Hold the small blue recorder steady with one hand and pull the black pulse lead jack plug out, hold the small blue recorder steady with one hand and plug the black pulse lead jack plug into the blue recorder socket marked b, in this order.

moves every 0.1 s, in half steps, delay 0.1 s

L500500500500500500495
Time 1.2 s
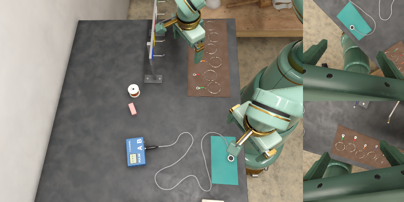C565 R511678377500600500450500587110e528602443 L545672295500600499449500586110e615621314

R505494487499498502500 L495500502500502504500
R512484463497492501497 L486498502500504509493
R511478443494482504500 L474498503497508514500
R507476432490474506495 L467498503497510519492
R499478428487468507500 L462498505496512521500
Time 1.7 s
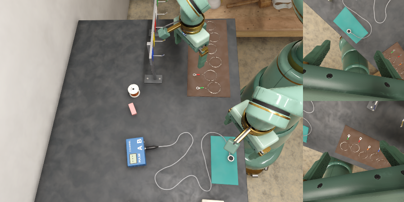C565 R512675369498600497443501582109e528603440 L541672296493600498453498588090e615621312

R492480427487466509500 L460496504496512521492
R482484428487464512500 L459496506495512522500
R477486430487464512495 L459498506495512524491
R471488429489466512500 L459496506495512524500
R467490432489466512500 L459496506495512524492
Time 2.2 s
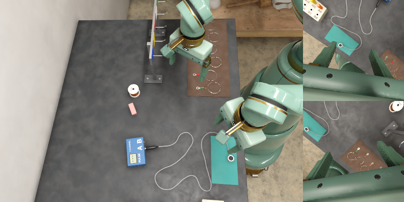C565 R508671350492599485420503560100e526604429 L530671297473596496464493593073e617621308

R462490434488466514500 L458496503495512524500
R457492438490466515495 L457496505493512523492
R455494439489468517500 L459494506493510523500
R452496440489468517500 L459494506493510523492
R451498442491466518500 L459494506493510523500
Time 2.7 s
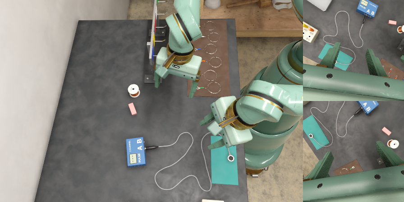C565 R497669333486595473406496533095e524602417 L519670299454589495475493597049e617621304

R450498443493466519496 L460494504491510522493
R449498445492468521500 L462494505491510522500
R447498446492468521500 L463496506491510522494
R448500451493470519500 L467496503492508521500
R451500455493474519497 L471496503492508516497
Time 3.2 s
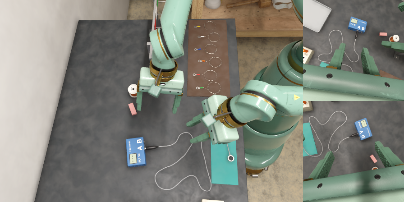C565 R484669318480590462402480504091e523598403 L509669300437577493485496599036e615620302

R458500463494478517500 L476494503494506512500
R467500472495482513500 L482496504495504511500
R480500483497490510500 L489498504496502507500
L495498502
R497498501499500502500
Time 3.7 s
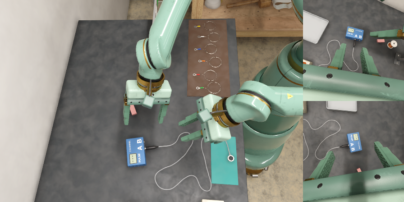C565 R475669310477586455405469489088e525594391 L503668301430571492489500599033e614619302

hold
R500500500
hold
hold
R500502500 L502502501
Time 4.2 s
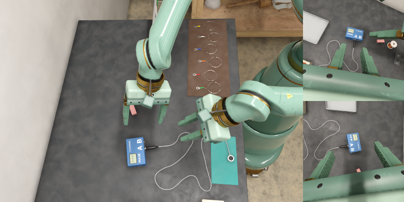C565 R475669310477586455406469490088e525594391 L503668301430571492489500599033e613619302

R500512500e503516499 L502512501e502514501
R502524501e505532503 L500524500e502528505
R502536501e505548503 L500536500e502542510
R500544500e508550497 L500544500e501546512
R500556500e512552490 L502554501e501548512
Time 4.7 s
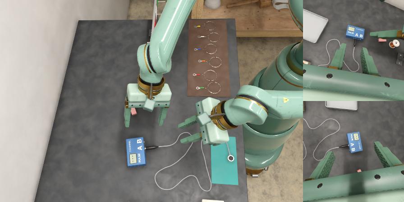C565 R475675310477586455405469490088e526600391 L503674301430571492489500599033e614624303

R500554500e509550491 L502552501e500546509
R502546501e505550498 L502546501e501546507
R502542501e504548502 L500542500e501544507
R500542500e503546499 L499542502e499544506
R500542500e503546499 L500544500e500546504
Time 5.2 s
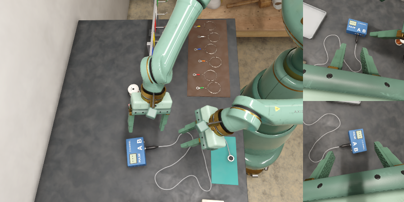C565 R475688311477586455405469490088e528613390 L503687301430571492489500599033e614636305

R500540500e501548503 L500540500e502546505
R500540500e501548503 L500540500e502546505
R500542500e501548503 L501540503e502546505
R502546501e502550501 L502544501e502546505
R502544501e501550503 L500544500e502546505
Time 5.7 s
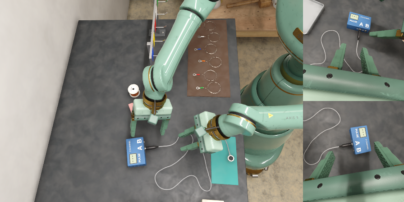C565 R475700310477586455406469490088e528625390 L503699301430571492489500599033e614648306

R502542501e501550503 L500542500e502546505
R500540500e501548503 L502542501e502546505
R500540500e502548501 L502542501e502546505
R500538500e501550503 L500538500e502546505
R500530500e500552509 L498528499e501546507
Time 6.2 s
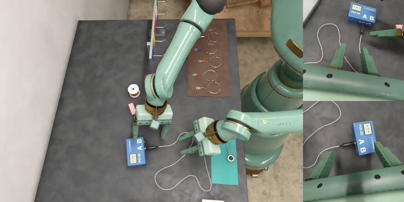C565 R475711310477586455406469490088e528638390 L504710301430571492489500599033e614660308

R500518500e500540509 L500518500501500503500e503536508
Re503520504 Le501516507
hold
hold
hold
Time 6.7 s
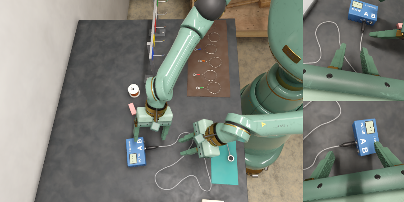C565 R475714310477586455406469490088e528646392 L503713301429570493489500599033e614666309

L500500500
hold
Re509506496
Re519512489
Re524514488
Re525512486
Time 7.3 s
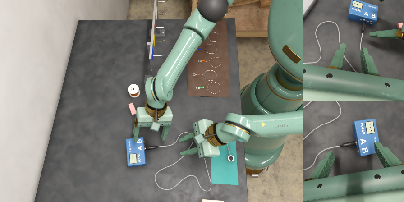C565 R475714310477586455405469490088e530647391 L503713301429570493489500599033e614666309

Re523510485
hold
hold
hold
hold
Re502510501 Le500506500
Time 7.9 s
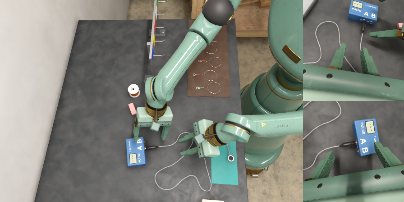C565 R475714310477586455406469490088e534649388 L503713301429570493489500599033e614666309

R502498501e503520504 L500498500e500514500
Re502530505 Le501522503
Re501534507 Le501528503
R498498499e498540508 L501498503e501536503
Re498546508 Le500540504
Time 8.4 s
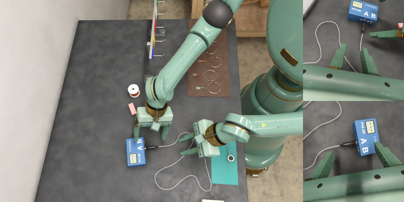C565 R475714310477586455406469490088e535655389 L503713301429570493489500599033e614670310

R500498500e499548506 Le498542504
Re497548505 Le496542504
Re496548503 Le494542504
Re496546500 Le493544505
Re496546498 Le490542506
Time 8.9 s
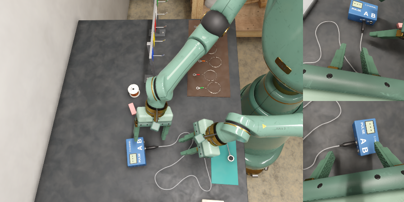C565 R475714311477586455406469489088e535667391 L504713301429570493489500599033e614681311

R498500499e495542497 Le490540506
Re495536497 L500500500e491534504
Re495530497 Le491528504
Re497524496 Le492522503
R502502501 L500500500
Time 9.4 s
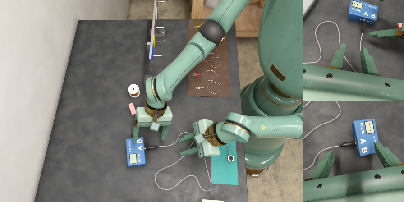C565 R475714310477586455406469489088e534677391 L504713301429570493489500599033e612691312

hold
hold
hold
R500500500
L499500502
L493492505499502502500e495502475
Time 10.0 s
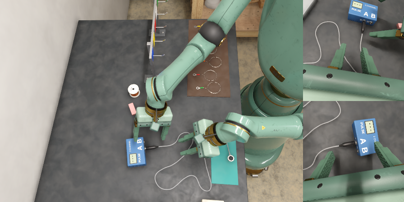C565 R475714310477586455406469489088e534679390 L503713301429570492489500599033e612693312

L486482511498504504500e492498440
L487482512500504504500e491490408
L495492506e492478391
L508510497501500498500e497470391
L517520488501498494500e499468410
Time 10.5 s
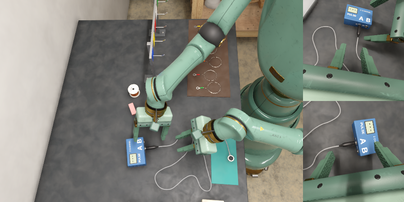C565 R475714310477586455406469489088e533680390 L501710303427568493491500600033e610691296

L516518486501498494500e499476439
L509510491e499488470
Le500496491
hold
hold
hold
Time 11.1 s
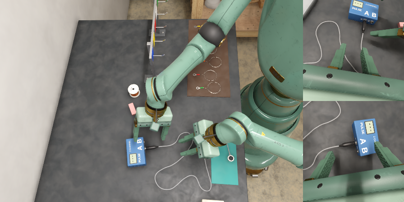C565 R475714310477586455406469489088e533679390 L503713301430571493490500599033e610686283

hold
L501498503
R502498501500502500500e498508499 Le496508498
Re496516498 L500498500e495514497
R500498500e497522496 L501498498e495522497
Re496526494 L500496500e492526498
R500496500e495530493 Le490530497
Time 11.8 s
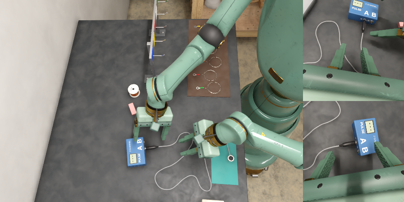C565 R475714310476586455406469490088e533682390 L503713301430571493490500599033e609688282

Re493534492 Le487534495
Re492538489 Le486538497
Re493540487 L500498500e483542498
Re492540485 Le482542500
Re492540485 Le480542499
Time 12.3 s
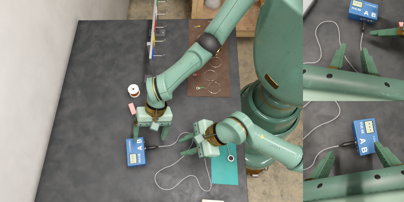C565 R475714311476586455406469490088e532692388 L503713301430571493490500599033e606698281

Re491540482 Le478542500
Re490538479 Le477542502
Re490538479 Le476542503
R500500500e491538478 Le474542503
Re491534478 L500500500e476538503
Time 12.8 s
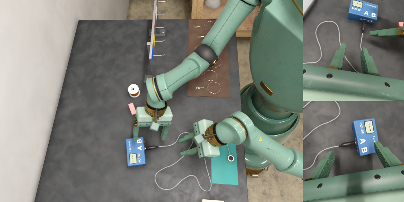C565 R475714310476586455406469490088e529702384 L503713301430571493490500599033e601709282

Re492528480 Le478534504
R500500500499500497500e495522484 Le479526505
Re496518485 L500500500e485522504
R500502500500500500500 L500502500e487516503
Le492510503
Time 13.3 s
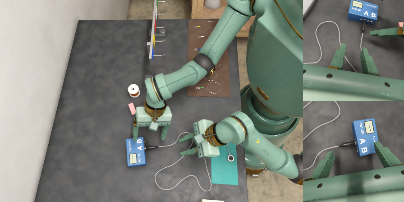C565 R475714310477586455405470490088e528709379 L503713301430571493490500599033e596717283

hold
hold
R502500501
hold
hold
R488500492503500490500 L491500504
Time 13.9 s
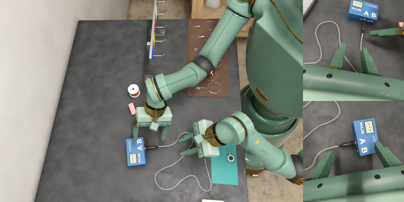C565 R475714310477586455405469490088e528710378 L503713301430571493490500599033e595719283

R478500482504500479500 L479498507
R466500474505500473500 L469498509
R463504470505500471500 L465500511499500502500
R464508469506500470500 L464498513
R467518468506500474500 L465498511
